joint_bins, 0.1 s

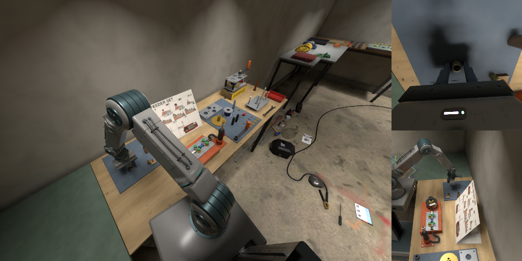R joints -19 49 12 101 -18 31 31, 521 237 23, 0 -1 -100, 19 -98 1, 34. Torso joints 595. Base. Camera -9 108 765, 57 -36 -73, -54 -84 0

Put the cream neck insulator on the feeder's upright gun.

129 128 129 128 128 129 127 21 128 128 128 128
